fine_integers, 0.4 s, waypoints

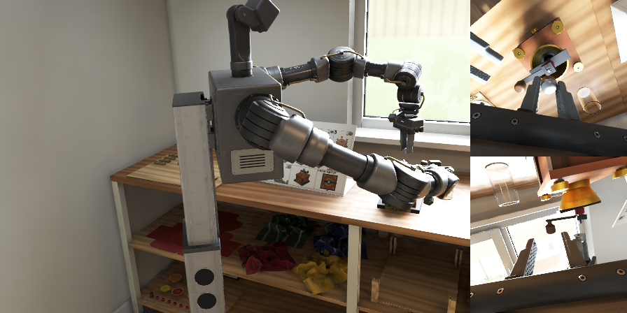R 697 67 178, 32 93 -16, -95 32 1, 40. L 667 174 221, 0 -1 -100, -19 98 -1, 25. Base. Camera -94 -1281 755, 8 94 -33, 99 -11 -6
69710,6739,17786,-10527,14874,9098,4006,66723,17350,22132,3011,-31269,86,2504,0,0,0

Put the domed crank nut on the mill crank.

71916,13080,16560,-9765,15144,10245,4006,66716,17346,22155,3011,-31270,84,48,-1,0,-3
